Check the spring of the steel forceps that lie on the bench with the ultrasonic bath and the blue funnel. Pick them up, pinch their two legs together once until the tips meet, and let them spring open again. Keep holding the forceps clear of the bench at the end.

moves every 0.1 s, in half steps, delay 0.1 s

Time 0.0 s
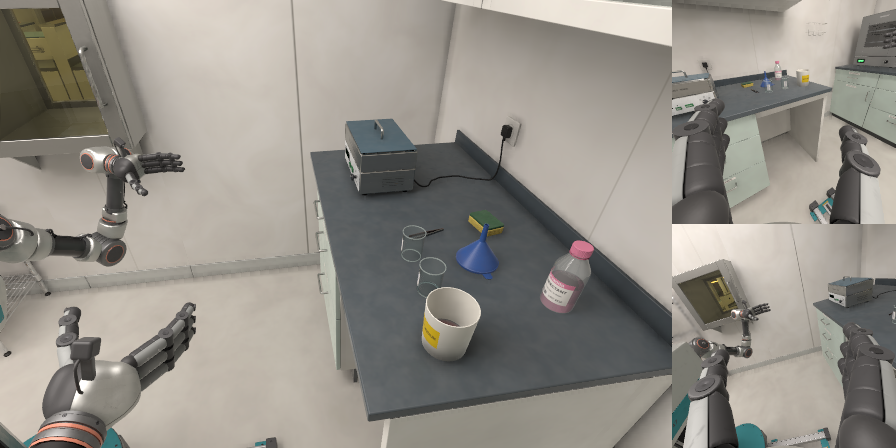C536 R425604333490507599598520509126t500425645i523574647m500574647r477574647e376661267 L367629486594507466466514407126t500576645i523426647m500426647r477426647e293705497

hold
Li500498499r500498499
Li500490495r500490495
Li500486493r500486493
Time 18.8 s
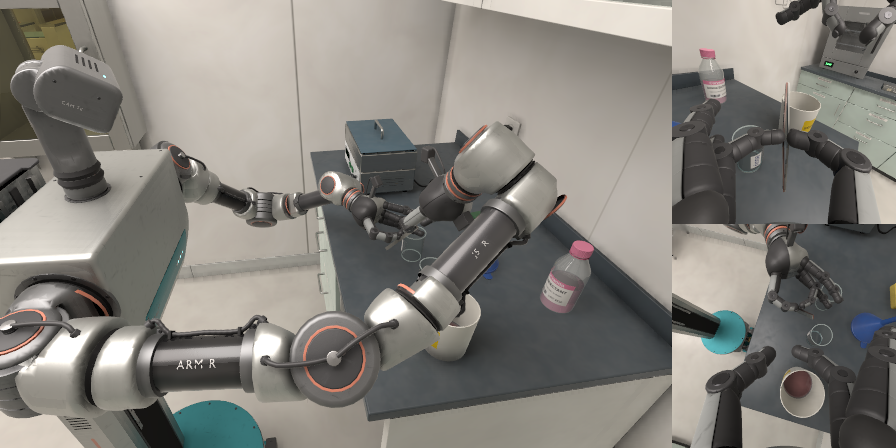C536 R535609396476584548587497549017t500481645i523600632m500517646r477600632e496600319 L532635420566513425426493433001t500512629i523423645m500493630r477420645e432670500

R491546527485488495500 L482512464492508479500
R492540521491492496500 L487510475493506485500
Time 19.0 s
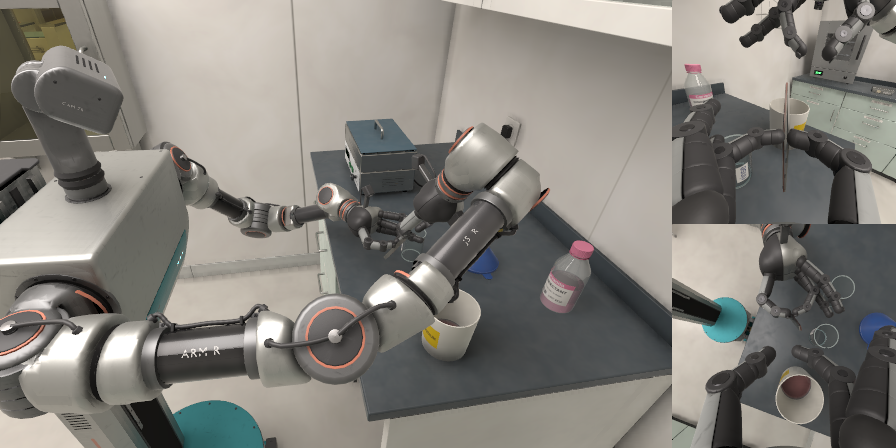C536 R534615400476589539584499555017t500481645i523600632m500517646r477600632e495600324 L529636415563502423423499437001t500512629i523423645m500493630r477420645e429676495

R493532516 L494506487
R495526510
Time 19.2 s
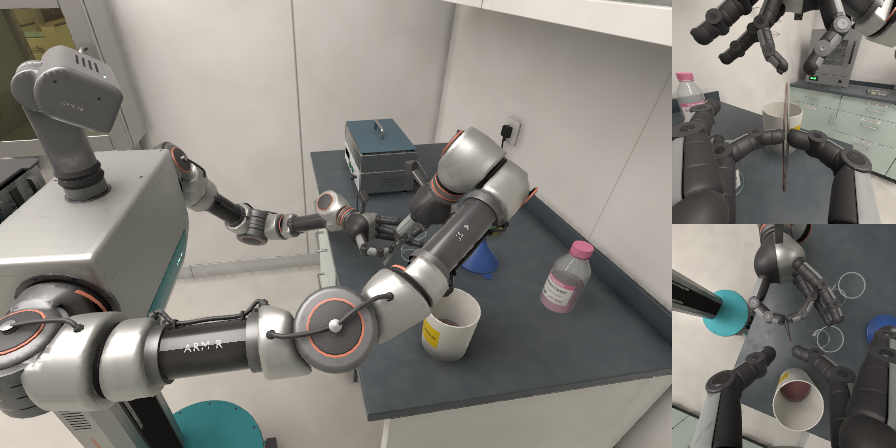C536 R533620403476590535582500557017t500481645i523600632m500517646r477600632e495601327 L528637412561497421421502439001t500512629i523423645m500493630r477420645e427679490

R495518508 L500500500499500498500
R496512505
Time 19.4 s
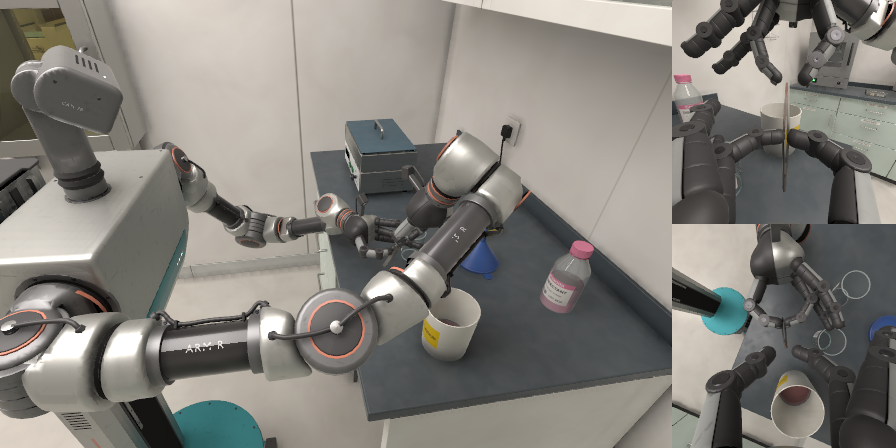C536 R532623404476591534582500558017t500481645i523600632m500517646r477600632e495603327 L527637411561496421421503439001t500512629i523423645m500493630r477420645e427680489

hold
hold
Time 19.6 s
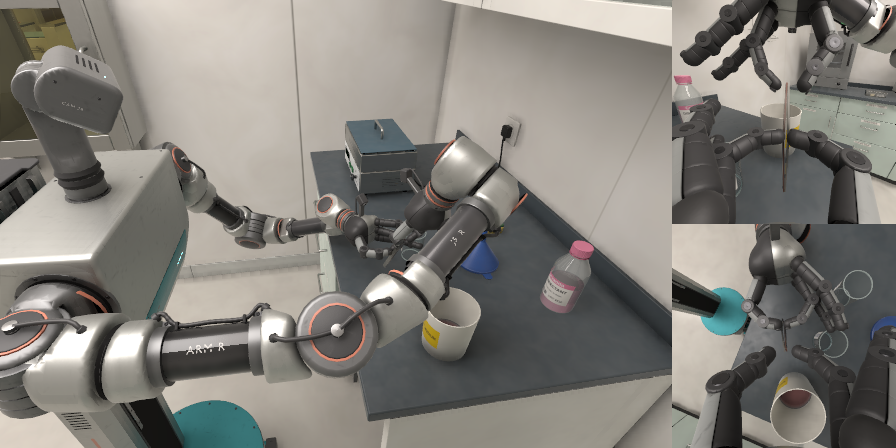C536 R532624404476591534582500558017t500481645i523600632m500517646r477600632e495604327 L527637411561495421421503439001t500512629i523423645m500493630r477420645e426680489

R500500500
hold
Rt500503500i500503498m500498500r500503498
R500500504t500505500m500496500
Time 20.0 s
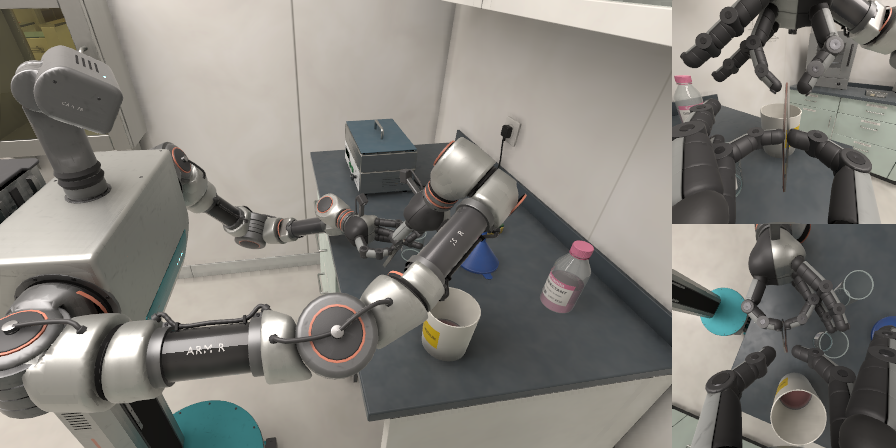C536 R532624404476591535582500557017t500481645i523600631m500517646r477600631e495604327 L527637411561495421421503439001t500512629i523423645m500493630r477420645e426680489

R499500510
R499502510t500505500m500496500
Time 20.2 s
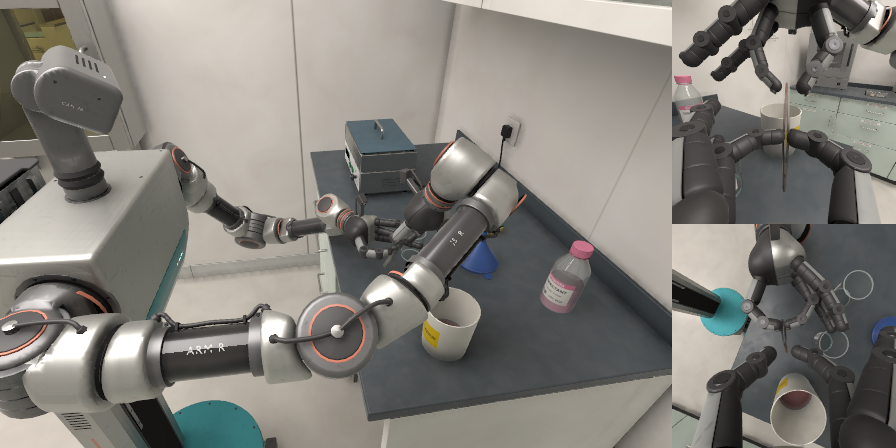C536 R532625405476591535582500557014t500483645i523601630m500515646r477601630e495604327 L527637411561495421421503439001t500512629i523423645m500493630r477420645e426680489

R499502506t500505500m500496500
Rt500505500m500496500
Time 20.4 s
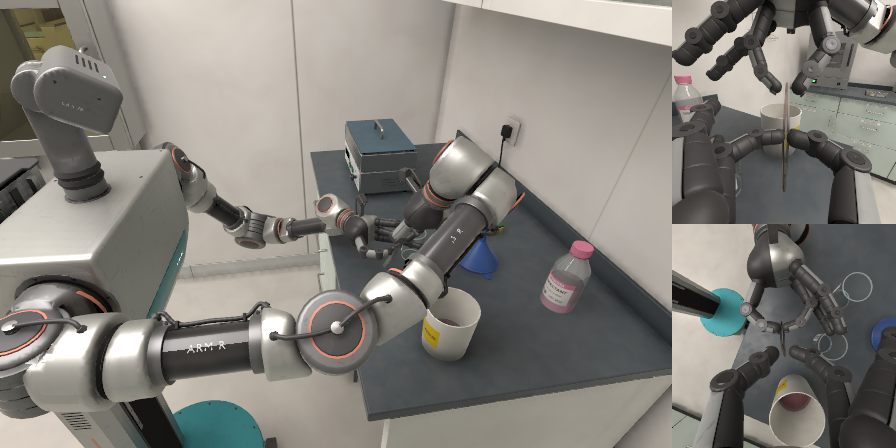C536 R532625406476591535582500557009t500486645i523602629m500513646r477602629e495604328 L527637411561495421421503439001t500512629i523423645m500493630r477420645e426680489

R500500500t500505500m500496500
Rt500505500m500496500
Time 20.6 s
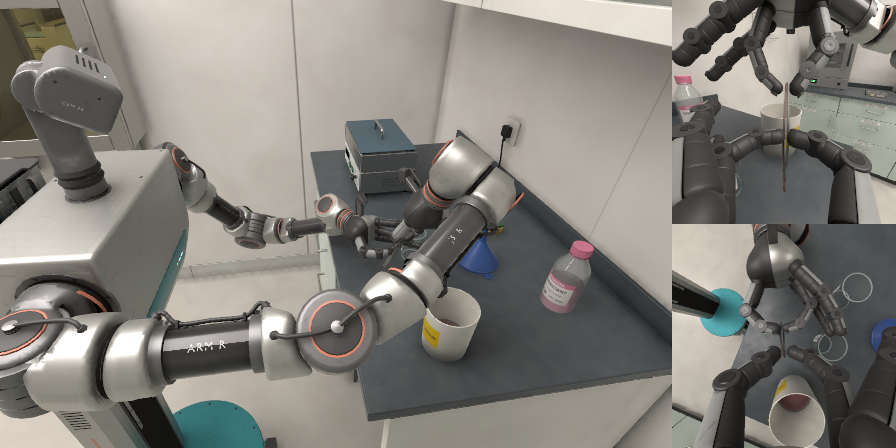C536 R532625406476591535582500557003t500489645i523602629m500510646r477602629e495604328 L527637411561495421421503439001t500512629i523423645m500493630r477420645e426680489

Rt500500499m500495500
Rt500501499i500499501m500498499r500499501
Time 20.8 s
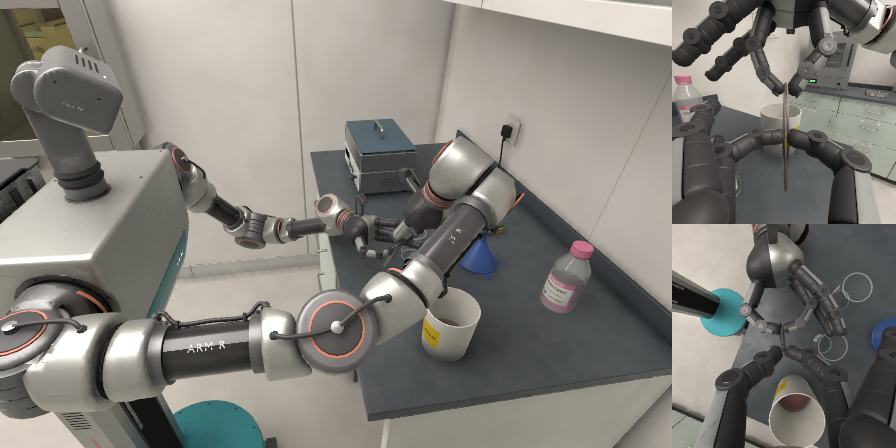C536 R532625406476591535582500557002t500490645i523602629m500510647r477602629e495604328 L527637411561495421421503439001t500512629i523423645m500493630r477420645e426680489

Ri500497502r500497502
Ri500496503r500496503
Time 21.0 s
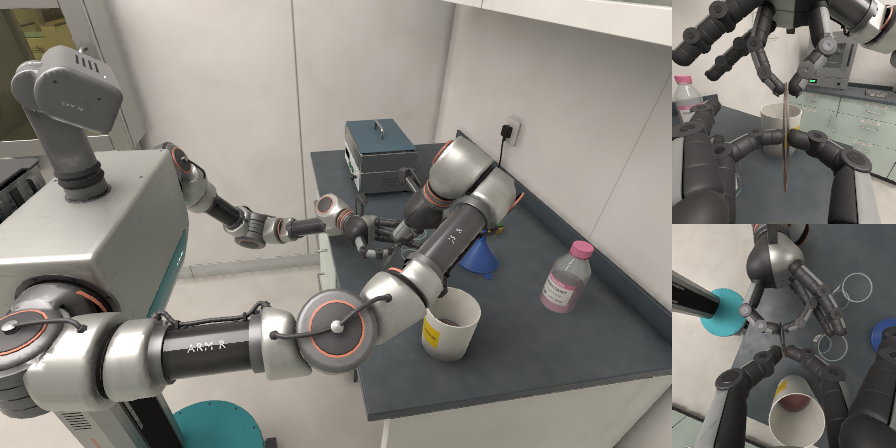C536 R532625406476591535582500557001t500489645i523602629m500509647r477602629e495604328 L527637412561495421421503439001t500512629i523423645m500493630r477420645e426680489

hold
Ri500498502r500498502
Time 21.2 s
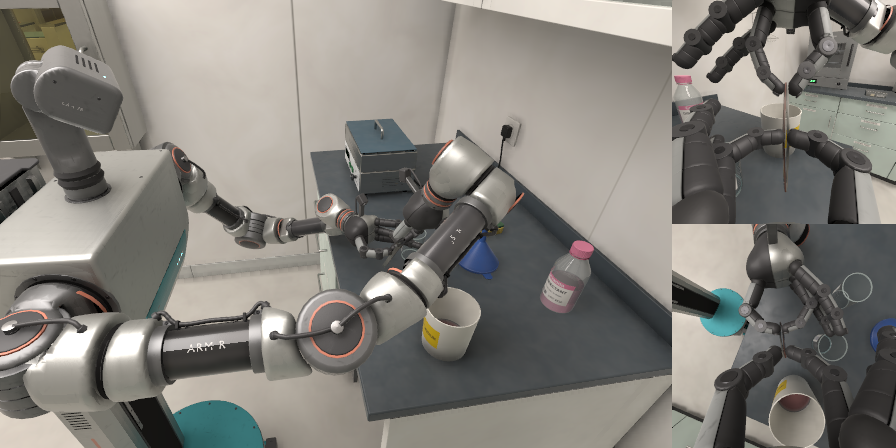C536 R532625406476591535582500557002t500489645i523599632m500509646r477599632e495604328 L527637411561495421421503439001t500512629i523423645m500493630r477420645e426680489

hold
Lt500496498m500505498r500501500
Lt500499499m500502499
Lt500501500m500499500r500499500
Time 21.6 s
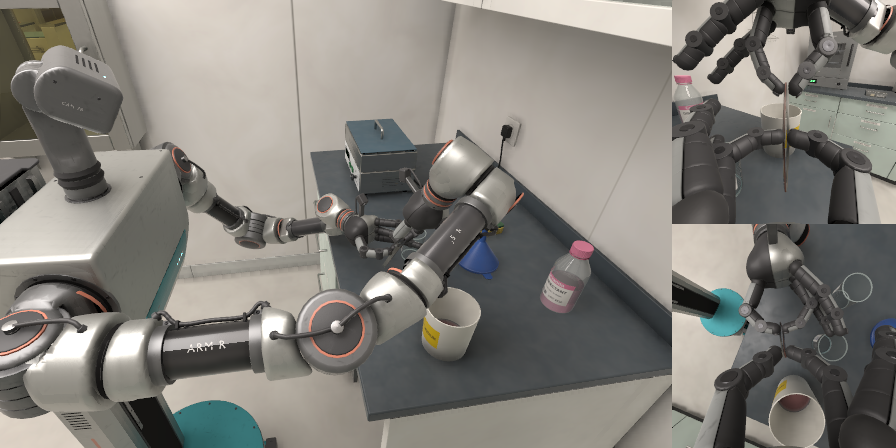C536 R532625406476591535582500557002t500489645i523598633m500509646r477598633e495604328 L527637411561495421421503439001t500512629i523423645m500493630r477420645e426680489

Lt500502500r500499500
Lt500503500m500497500
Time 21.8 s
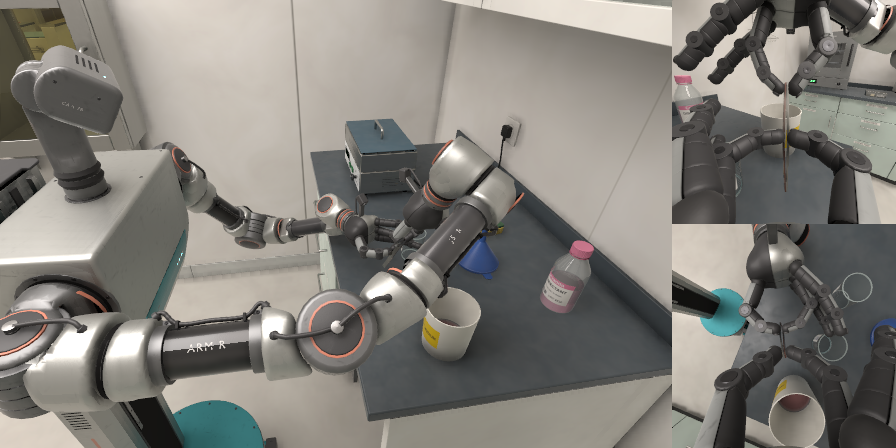C536 R532625406476591535582500557002t500489645i523598633m500509646r477598633e495604328 L527637411561495421421503439001t500513629i523423645m500493630r477421645e426680489

Lt500503500m500497500
Lt500506500i500494497m500493500r500495497
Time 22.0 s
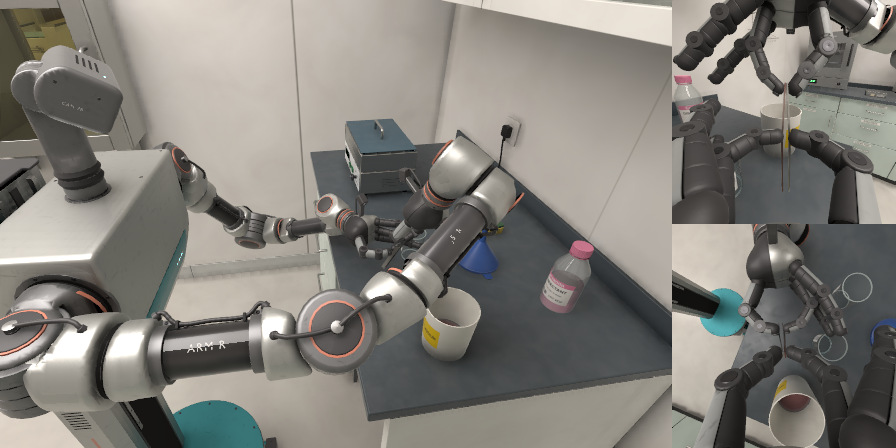C536 R532625406476591535582500557002t500489645i523598633m500509646r477598633e495604328 L527637411561495421421503439006t500515630i523423645m500491631r477420645e426680489

Lt500511499i500485492m500486499r500488493
Lt500510500i500485492m500487500r500483489
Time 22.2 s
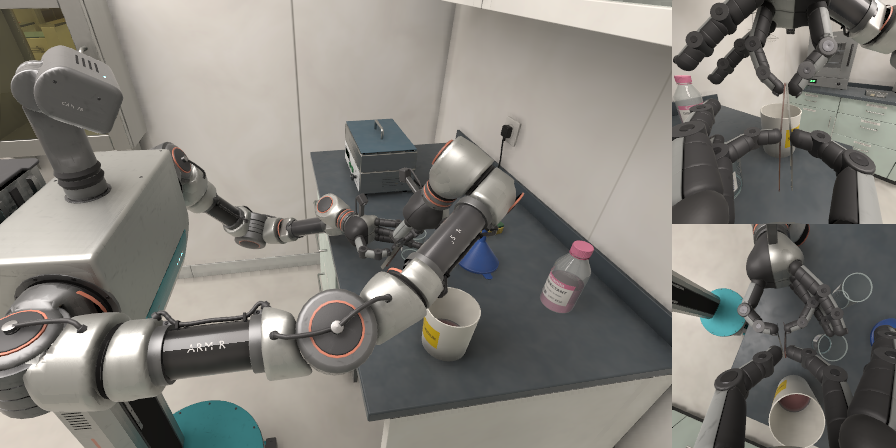C536 R532625406476591535582500557002t500489645i523598633m500509646r477598633e495604328 L527637411561495421421503439009t500516630i523422644m500489631r477419644e426680489

Lt500506500i500483489m500491500r500484489
Li500488491
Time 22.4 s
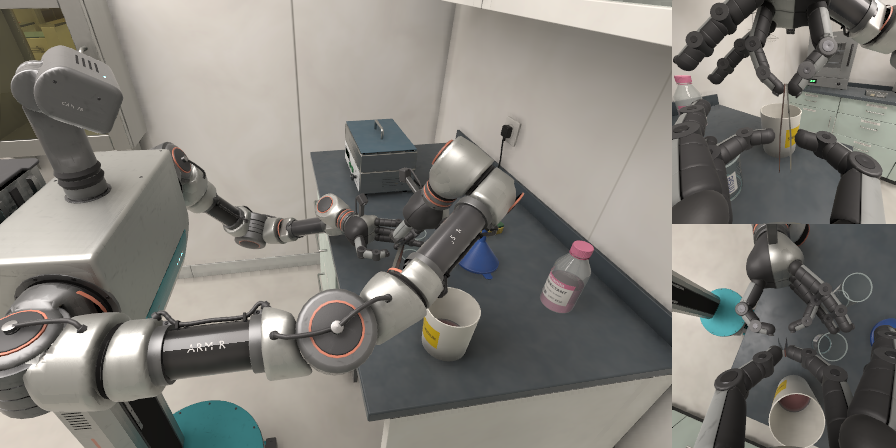C536 R532625406476591535582500557002t500489645i523598633m500509646r477598633e495604328 L527637411561495421421503439027t500524629i523409638m500479630r477407637e426680489

Li500491493m500499500r500493494
Li500494496
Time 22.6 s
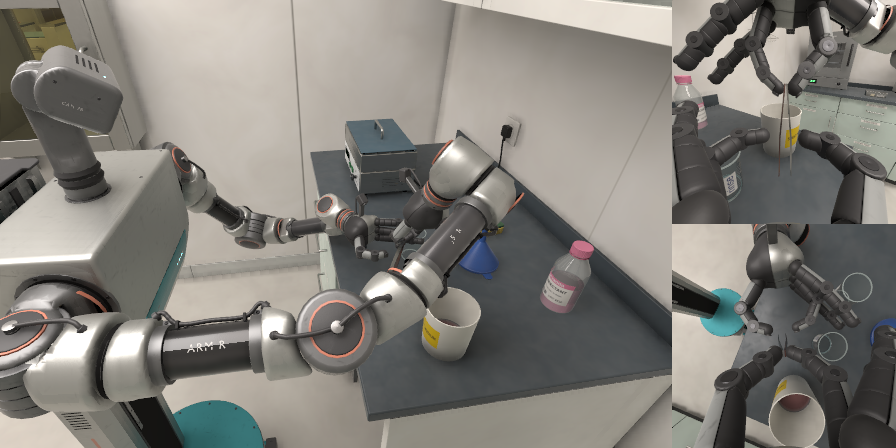C536 R532625406476591535582500557002t500489645i523598633m500509646r477598633e495604328 L527637411561495421421503439030t500525629i523403634m500477631r477402633e426680489

hold
hold
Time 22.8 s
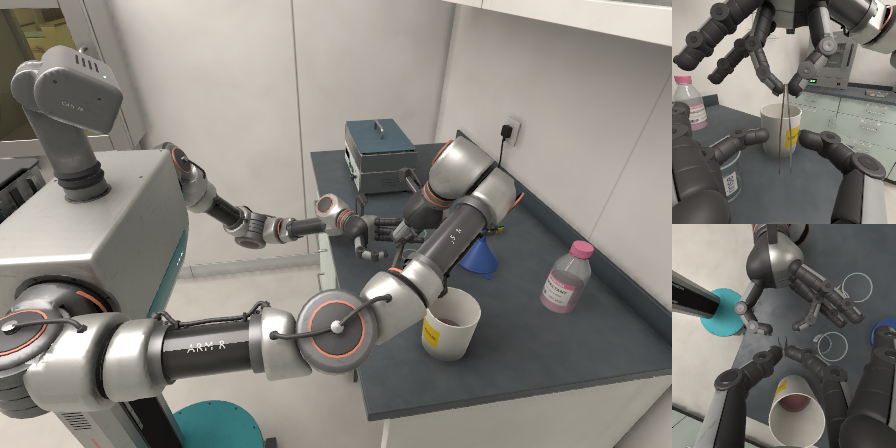C536 R532625406476591535582500557002t500489645i523598633m500509646r477598633e495604328 L527637411561495421421503439030t500525629i523399630m500477631r477399631e426680489

Lr500499499
hold
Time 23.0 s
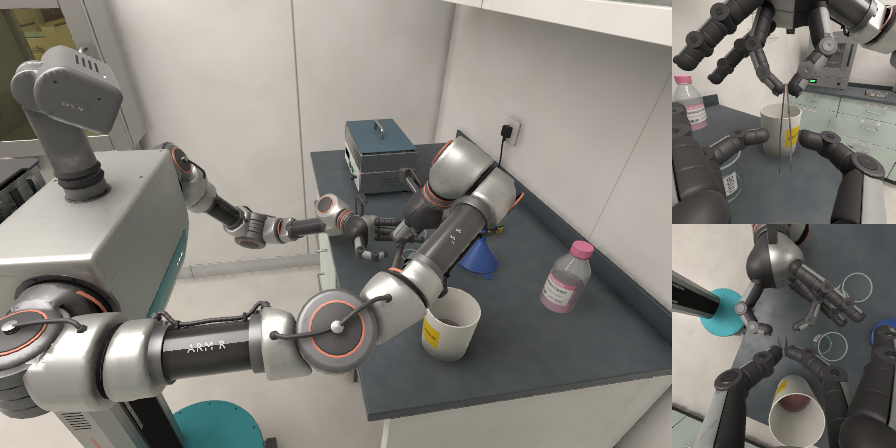C536 R532625406476591535582500557002t500489645i523598633m500509646r477598633e495604328 L527637411561495421421503439030t500525629i523398629m500477631r477398630e426680489

L498500501
L496498505
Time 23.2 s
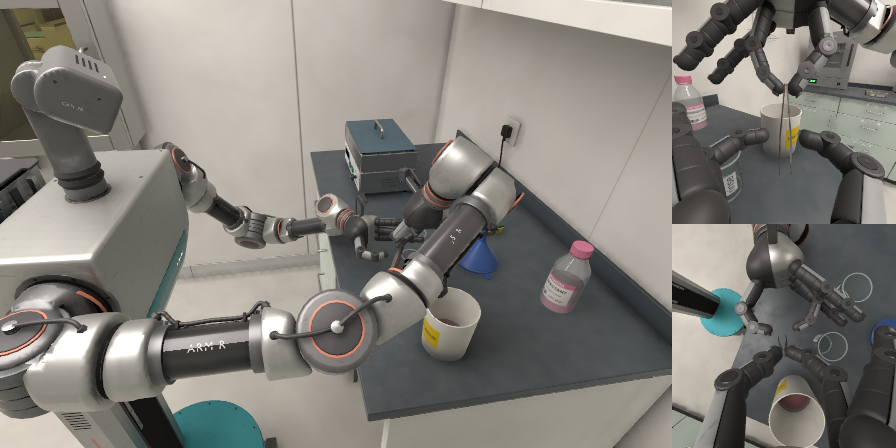C536 R532625406476591535582500557002t500489645i523598633m500509646r477598633e495604328 L527637411561495421421503439030t500525629i523398629m500477631r477398629e426680489

L490498511
L486496518
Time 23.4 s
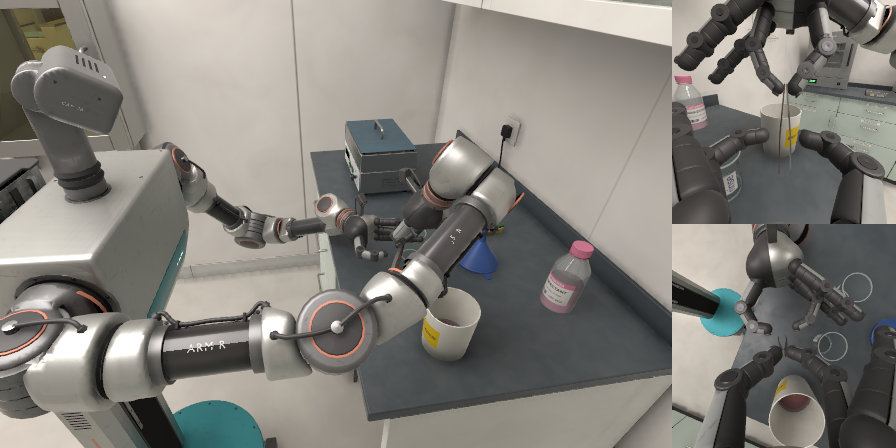C536 R532625406476591535582500557002t500489645i523598633m500509646r477598633e495604328 L527637412561495421421503439030t500525629i523398629m500477631r477398629e425680490

L477492531
L469490541
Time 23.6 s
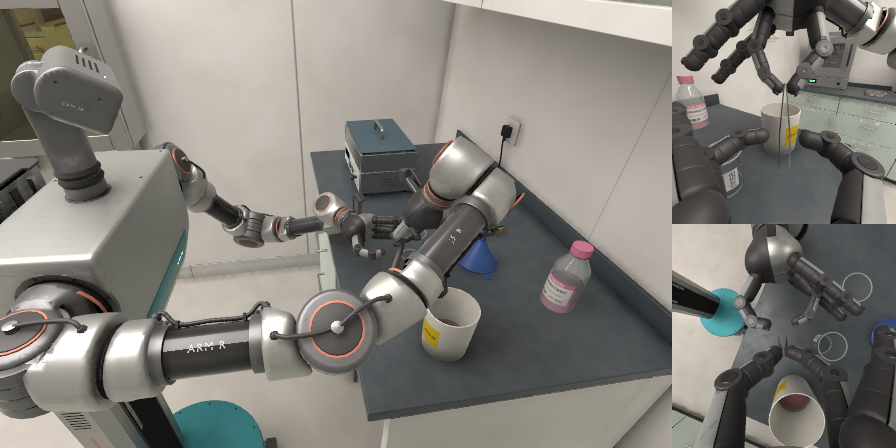C536 R532625406476591535582500557002t500489645i523598633m500509646r477598633e495604328 L525637415561495421421503439030t500525629i523398629m500477631r477398629e423680493

L467492542
L469492538
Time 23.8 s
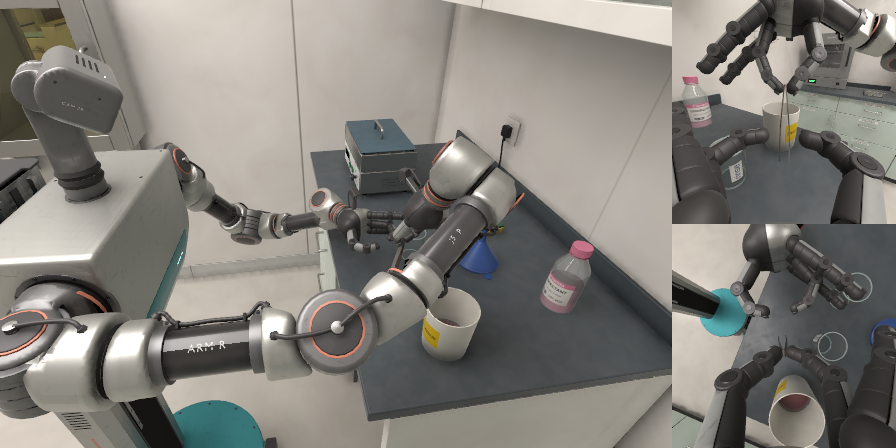C536 R532625406476591535582500557002t500489645i523598633m500509646r477598633e495604328 L521636420561495421421503439030t500525629i523398629m500477631r477398629e419679496

L477494528
L486496518
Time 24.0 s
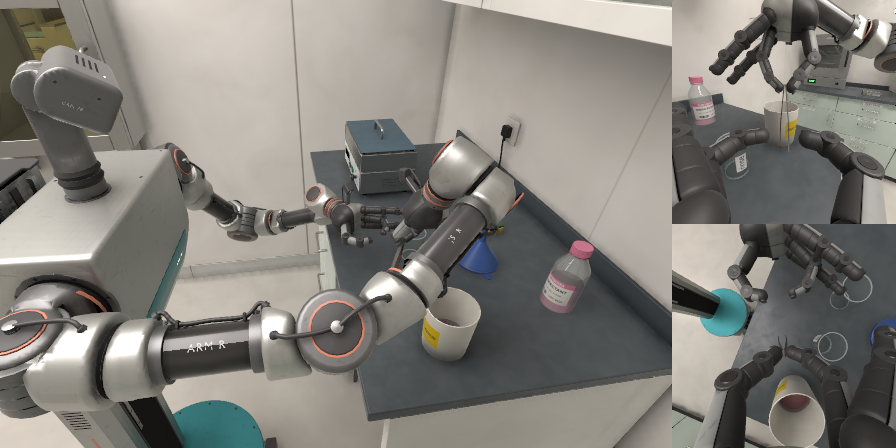C536 R532625406476591535582500557002t500489645i523598633m500509646r477598633e495604328 L518635423561495421421503439030t500525629i523398629m500477631r477398629e416679499

L494498509
hold
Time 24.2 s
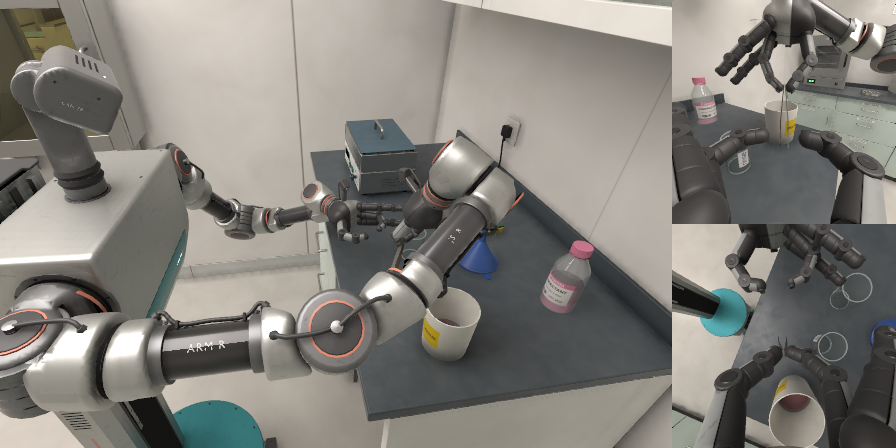C536 R532625406476591535582500557002t500489645i523598633m500509646r477598633e495604328 L517635425561495421421503439030t500525629i523398629m500477631r477398629e415679499

hold
hold
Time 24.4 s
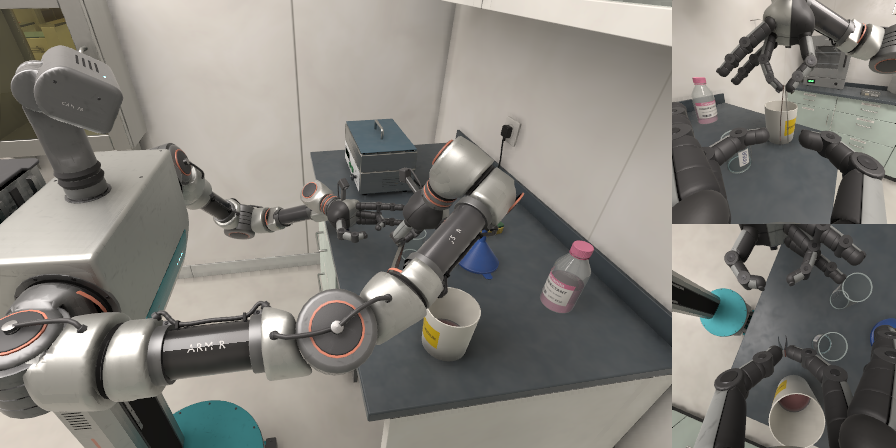C536 R532625406476591535582500557002t500489645i523598633m500509646r477598633e495604328 L517635425561495421421503439030t500525629i523398629m500477631r477398629e415679500

hold
hold
hold
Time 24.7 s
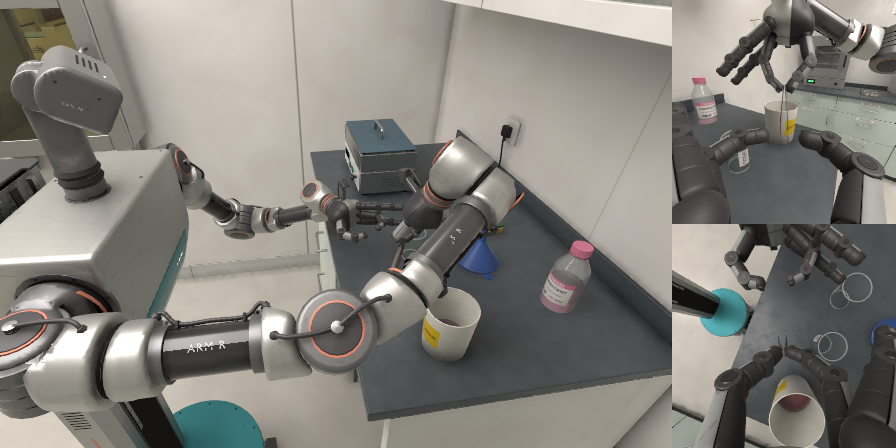C536 R532625406476591535582500557002t500489645i523598633m500509646r477598633e495604328 L517635425561495421421503439030t500525629i523398629m500477631r477398629e415679499

hold
hold
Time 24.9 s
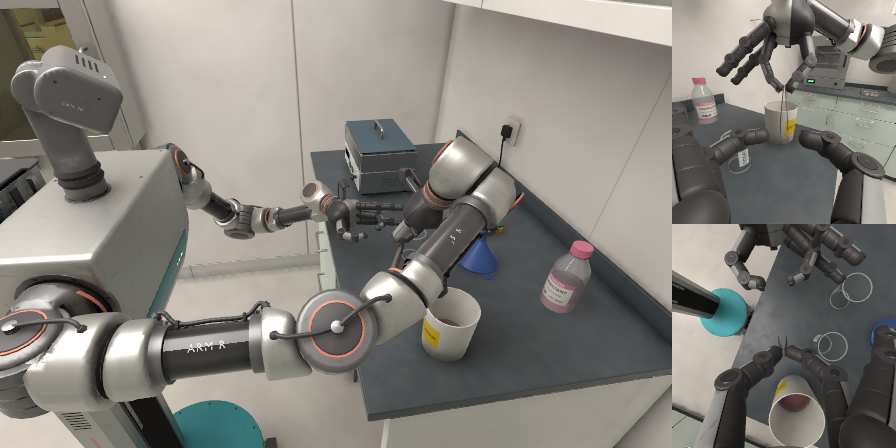C536 R532625406476591535582500557002t500489645i523598633m500509646r477598633e495604328 L517635425561495421421503439030t500525629i523398629m500477631r477398629e415679499

hold
hold
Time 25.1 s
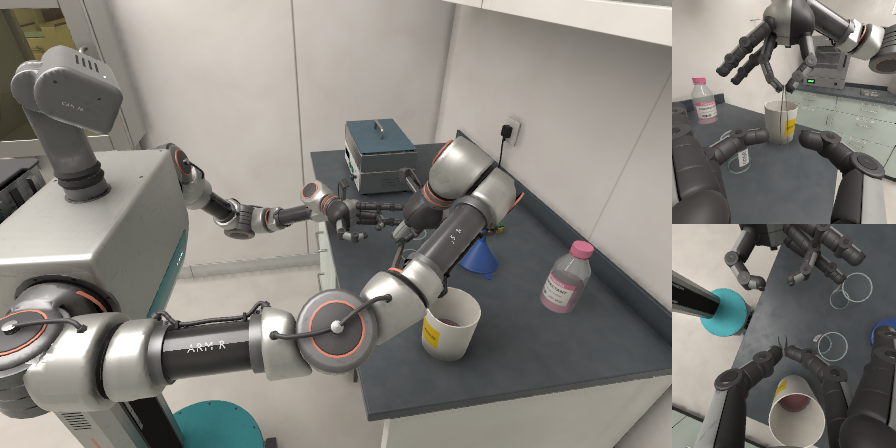C536 R532625406476591535582500557002t500489645i523598633m500509646r477598633e495604328 L517635425561495421421503439030t500525629i523398629m500477631r477398629e415679499

hold
hold
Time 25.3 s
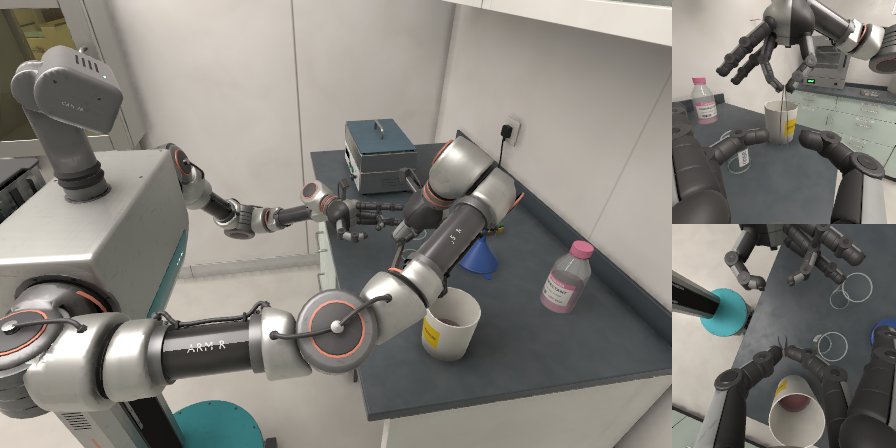C536 R532625406476591535582500557002t500489645i523598633m500509646r477598633e495604328 L517635425561495421421503439030t500525629i523398629m500477631r477398629e415679499

hold
hold
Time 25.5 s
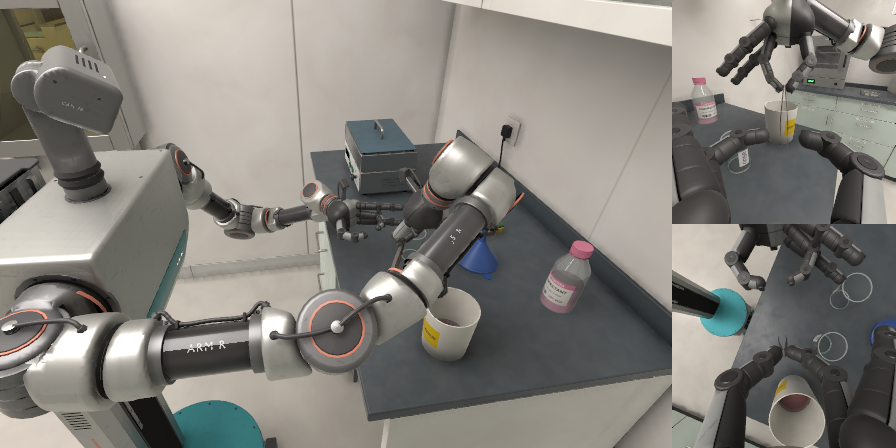C536 R532625406476591535582500557002t500489645i523598633m500509646r477598633e495604328 L517635425561495421421503439030t500525629i523398629m500477631r477398629e415679499

done
